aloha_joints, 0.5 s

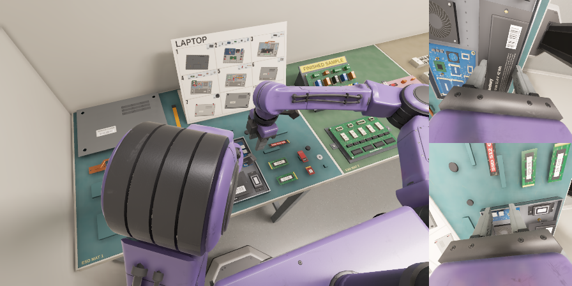R joints 96 39 83 107 -55 -103 9, 469 -111 72, 0 0 -100, -100 -1 0, 37. L joints 158 -11 32 127 2 -33 137, 350 62 47, 0 0 -100, -100 0 0, 57. Torso joints 722. Base. Camera 123 174 712, 50 -19 -84, -33 -95 2
[2.750, -0.194, 0.552, 2.211, 0.041, -0.576, 2.395, 0.61, 1.678, 0.686, 1.440, 1.866, -0.952, -1.792, 0.150, 0.40, 0.722, 0.000, 0.000, 0.000]

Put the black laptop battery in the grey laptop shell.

[2.679, -0.192, 0.530, 2.172, 0.048, -0.606, 2.374, 0.52, 1.678, 0.687, 1.440, 1.868, -0.953, -1.792, 0.151, 0.40, 0.722, 0.000, 0.000, 0.000]
